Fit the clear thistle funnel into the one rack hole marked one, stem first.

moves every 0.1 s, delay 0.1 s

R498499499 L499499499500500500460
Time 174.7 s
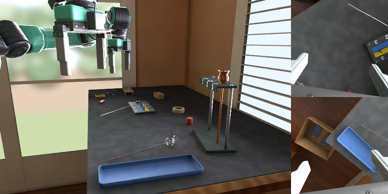C514 R468517372499600500540500592110e405467303 L475530476501600500541500591110e419493549

L502501493500503500460
L506504483500509500460
R499499499 L512508471501516499467
L517511462501521499500
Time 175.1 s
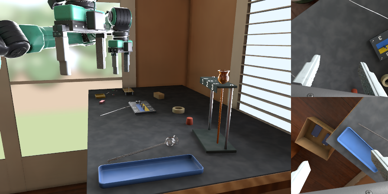C514 R468517372499600500540501592110e405467303 L478532471501600500549500587059e422490547

L520513457501525500500
L521515456500527500500
L521516457500529499500e534481464
L521516458500531499500
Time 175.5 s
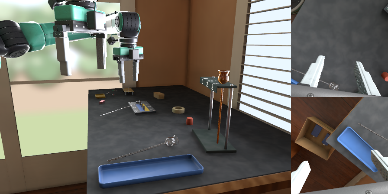C514 R468517372499600500540501592110e405467303 L487538453501600501578499562054e437481535

R498499500 L522516459500532499500
L523518460500533499500
L523518463499534498500e526499462
L522519467499535498500
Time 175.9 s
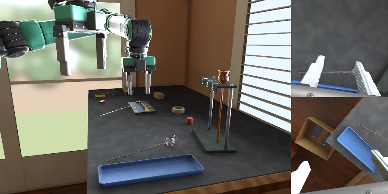C514 R468517372499600500540501592110e405467303 L497546435502600501598498518054e451477518

L521519471500534498500
L520519475500534498500
L520518479499535498500e514510475
L519518483499535499500e511510479
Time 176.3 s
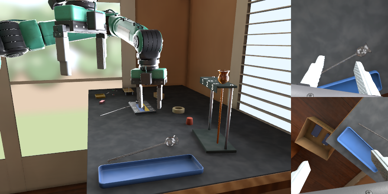C514 R468517372499600500540501592110e405467303 L507555423504600499594496467054e460479505

L517518487499534499500e510512481
L517518491499534498500e508513485
L514517495499530498500
L510514498499525499500
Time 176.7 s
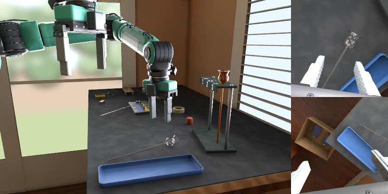C514 R468517372499600500540501592110e405467303 L515564418505600496566494425054e464484497

L507508499499518499500
L504504500499510499500
L501501500500504500500
L499499500500501500500
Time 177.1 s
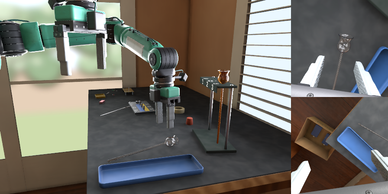C514 R468517372499600500540501592110e405467303 L518568418504600494547493412054e465487496

hold
hold
L499499500
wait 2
L497498500
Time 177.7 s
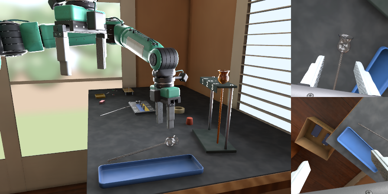C514 R468517372499600500540501592110e405467303 L518568418504600494546493412054e465488496

hold
hold
hold
L502509498499501502500
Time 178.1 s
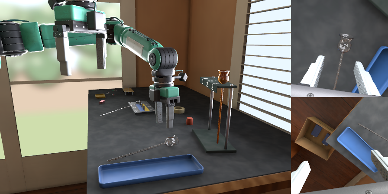C514 R468517372499600500540501592110e405467303 L518567418504600494546493412054e465488496

L506520496498501505500
L507527496496501508500e507519483
L507528497495501510500
L505523498495501509500
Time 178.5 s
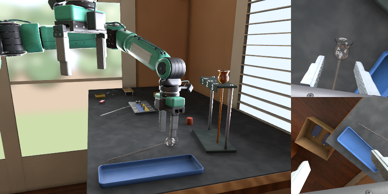C514 R468517372499600500540501592110e405467303 L521577417495599490546493411054e466493493

L502517499496501507500
L501511500498501504500
L501507500
hold
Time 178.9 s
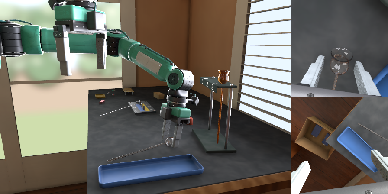C514 R468517372499600500540501592110e405467303 L523584417485598486545494411054e468500488

hold
L498499500
hold
L499499500500500500472
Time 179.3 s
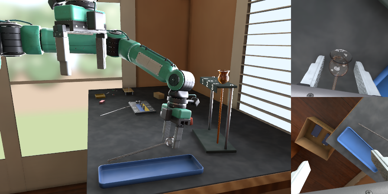C514 R468517372499600500540501592110e405467303 L523585417485598486545494411054e468501488

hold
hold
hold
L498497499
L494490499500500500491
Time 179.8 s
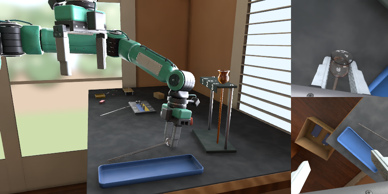C514 R468517372499600500540501592110e405467303 L523585417485598486545494411032e468501488

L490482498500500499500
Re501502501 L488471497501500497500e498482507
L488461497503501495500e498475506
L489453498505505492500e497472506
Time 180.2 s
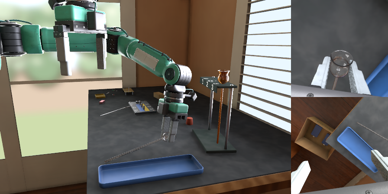C514 R468517372499600500540501592110e405467303 L520578416487598486545493411033e467496491

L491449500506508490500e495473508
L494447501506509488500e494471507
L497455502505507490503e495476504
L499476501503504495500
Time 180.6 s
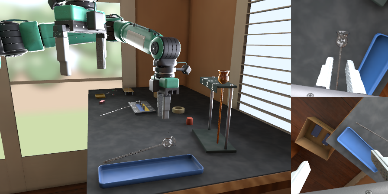C514 R468517372499600500540501592110e405467303 L516557416501600494535494406023e464483496

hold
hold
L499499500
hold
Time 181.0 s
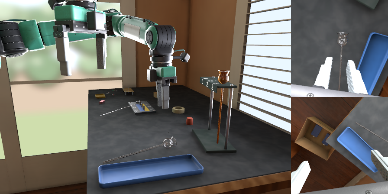C514 R468517372499600500540501592110e405467303 L517551416506600497531495405026e464480496

L498501499500500500532
L500512498
L502523497500499501500
L503530497500498503500
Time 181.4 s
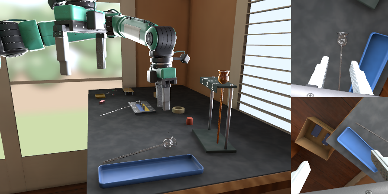C514 R468517372499600500540501592110e405467303 L517553416505600497531495405049e464481496

L503532497499497505500
L502533497498497507500e507517484
L502533497498496507500e506517484
L502532497498495508500
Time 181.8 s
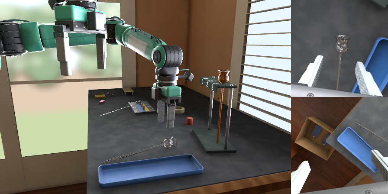C514 R468517372499600500540501592110e405467303 L519568415498600495535497406058e466488491

L501531498499495509500
L501525499499496508500
L500518499499497507500
L500512500499498504500
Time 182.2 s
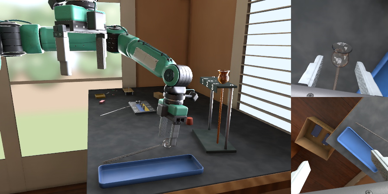C514 R468517372499600500540501592110e405467303 L520581414485599493542500409058e469497485

L500507500
hold
hold
hold
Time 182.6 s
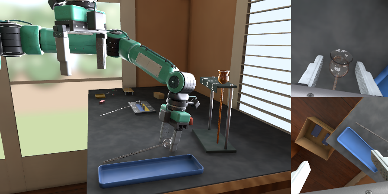C514 R468517372499600500540501592110e405467303 L520585414482598492543500410058e469501483

hold
L499499500500500499467
hold
hold
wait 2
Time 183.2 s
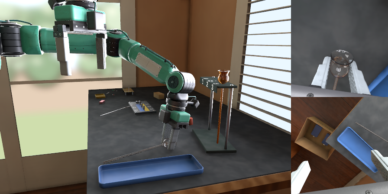C514 R468517372499600500540501592110e405467303 L520585414483598492543500410032e469500483

hold
L497497499
L494489499500500500490
L492480498
Re501501501 L490469498501500497500e499481505
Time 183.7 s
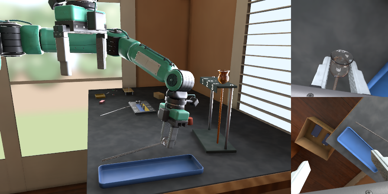C514 R468517372499600500540501592110e405467303 L519583414483598491543500410032e469500484

L490460499503502494500e498474507
L492452500504505491500e497471507
L494448500505508489500e495469507
L498446502506509488500
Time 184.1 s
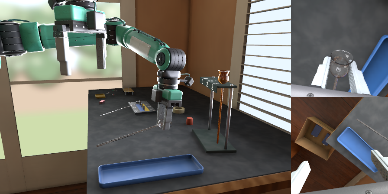C514 R468517372499600500540501592110e405467303 L516565414493600496539499408032e467489489

L501445503505509487500
L503446504504508487500
L505446505504508487500e492474506
L508446507504508487500e491474506
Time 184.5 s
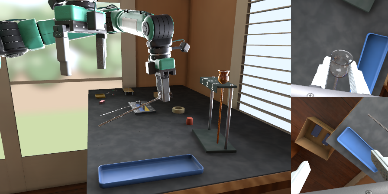C514 R468517372499600500540501592110e405467303 L517542415513599503526500404032e464477494

L510445507503508486500e491478507
L512446508503508486500e491482508
L514447509502508486500e491482507
L516448511502508486500e490484509
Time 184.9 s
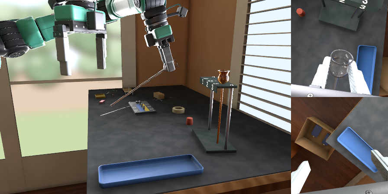C514 R468517372499600500540501592110e405467303 L522518419534594505514500401032e459466498

L519449512502508485500e490487510
L522450513501508484500e491491511
L524452514500508484500e492494512
L526454516500509484500e492497513
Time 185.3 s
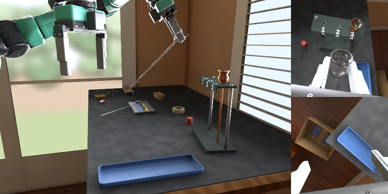C514 R468517372499600500540501592110e405467303 L532496425554584501502500400032e454460503

L529457517499509484500e493500513
L532461519498508483500e494504513
L532466519498508484500e495506513
L528475517499507486500
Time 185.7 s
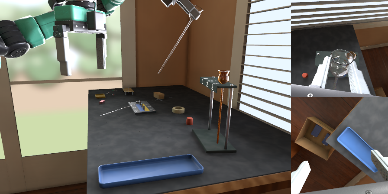C514 R468517372499600500540501592110e405467303 L545479433572569492489500401032e450460510

L523482514499506488500
L516489510499504492500
L510493506499503495500
L504496503499501497500
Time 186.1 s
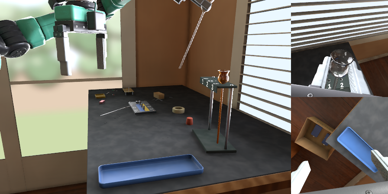C514 R468517372499600500540501592110e405467303 L555472438580557485481501402032e449463514

L501497500
L499498499500500499500
hold
hold
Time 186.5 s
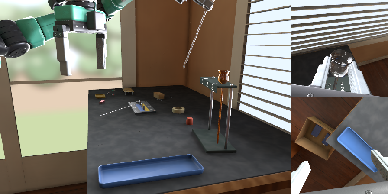C514 R468517372499600500540501592110e405467303 L556472439582555484480501402032e449463515

hold
hold
L498498499
L497497499
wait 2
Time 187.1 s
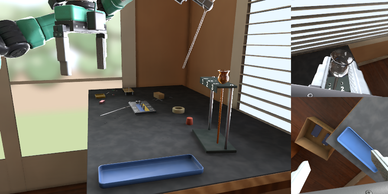C514 R468517372499600500540501592110e405467303 L556472439582556484480501402032e449463515

L498499499
hold
L499499499500500499500
L503498500499501495500
L508498501498501490500
L511498501497500487500
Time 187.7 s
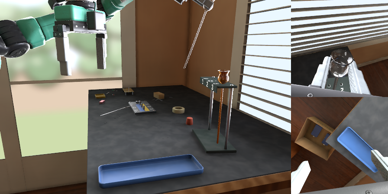C514 R468517372499600500540501592110e405467303 L557472439583553483480501402032e449464515

L512500501497500486500
L512502500497500485500
L510505500497500486500
L505506500498500491500
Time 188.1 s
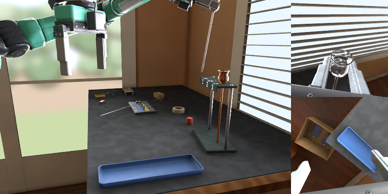C514 R468517372499600500540501592110e405467303 L562472439592535481479501402032e449469518

L501505500499500496500
L499503500499500498500
hold
L498500499
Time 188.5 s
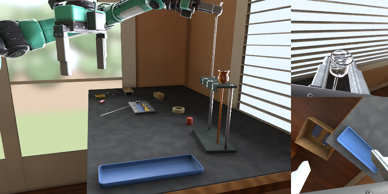C514 R468517372499600500540501592110e405467303 L564475439595526480479500402032e449473519

hold
hold
hold
L498499501
L498500501
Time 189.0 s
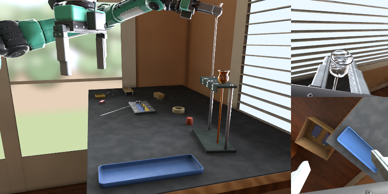C514 R468517372499600500540501592110e405467303 L564476439595526480479500402032e449473519

L498502501
L499504500
hold
L498500499
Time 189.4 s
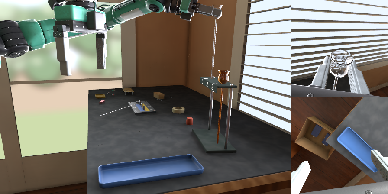C514 R468517372499600500540501592110e405467303 L564477440595526480479500402032e449474520

Le501496497
hold
hold
L499507500
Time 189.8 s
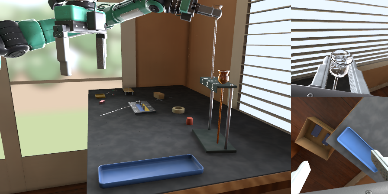C514 R468517372499600500540501592110e405467303 L564477440595526480479500402032e449473520

L499517500
L498527501
L498534500
L498539499501500500500
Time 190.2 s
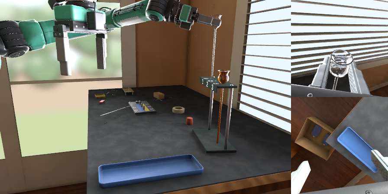C514 R468517372499600500540501592110e405467303 L564487440594526480479499402032e449476521

L499542499
L499543500
L498544500
L498541500501500499500
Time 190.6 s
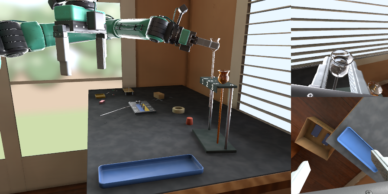C514 R468517372499600500540501592110e405467303 L564506440594526480479500402032e450483521

L498538500e505512495
L499532500e505511495
L499524500e504512496
L499518501e504507495
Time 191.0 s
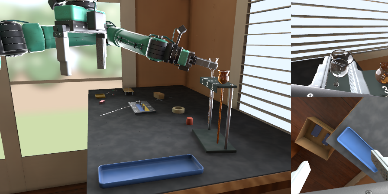C514 R468517372499600500540501592110e405467303 L564522439594526480479500402032e451490521

L499512501
L499506501
L499503501
L499501501
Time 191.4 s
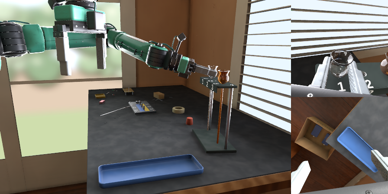C514 R468517372499600500540501592110e405467303 L564527439594526480479500402032e452492520

L499500501
hold
hold
L499500501
L499501501
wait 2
L499501502500499500518
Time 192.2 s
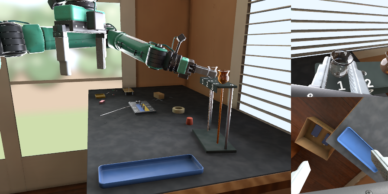C514 R468517372499600500540501592110e405467303 L564528439594526479479500402032e452493520

hold
hold
hold
L493496499
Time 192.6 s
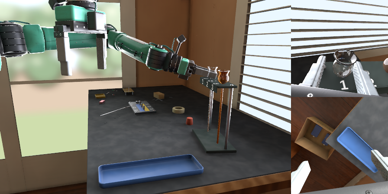C514 R468517372499600500540501592110e405467303 L564529440595526480480500402050e452493520

L486493501
L476489504
L466484506
L462479508
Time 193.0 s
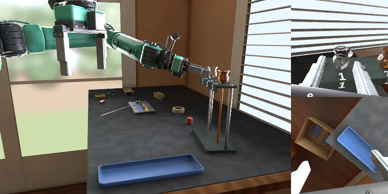C514 R468517372499600500540501592110e405467303 L557526441595526480480500402050e449492524

L464477507
L471479505
L481485503
L489491501
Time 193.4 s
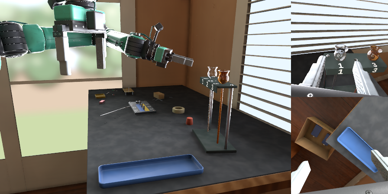C514 R468517372499600500540501592110e405467303 L543517444595525480480500402050e441492533

hold
hold
hold
hold
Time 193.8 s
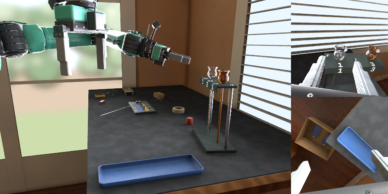C514 R468517372499600500540501592110e405467303 L542516445595526480480500402050e440491534

hold
hold
hold
hold
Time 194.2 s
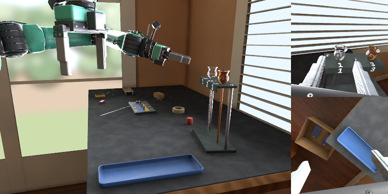C514 R468517372499600500540501592110e405467303 L542516445595526480480500402050e440491534

hold
hold
hold
hold
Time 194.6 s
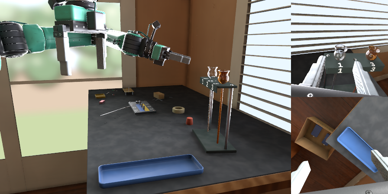C514 R468517372499600500540501592110e405467303 L542516445595526480480500402050e440491534

done
